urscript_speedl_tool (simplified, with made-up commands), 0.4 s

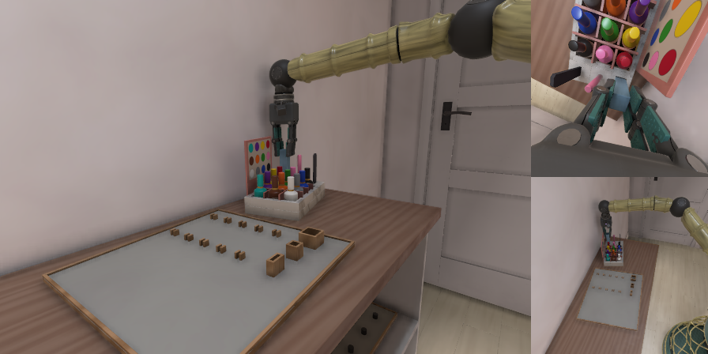R 59 110 915, 0 100 0, -89 0 45, 26. Camera 256, -1 21 98, 100 3 0

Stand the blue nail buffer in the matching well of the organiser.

speedl(in_tool([-0.003, 0.002, 0.021, 0.00, 0.00, 0.00]), a=5)
rq_move(210)
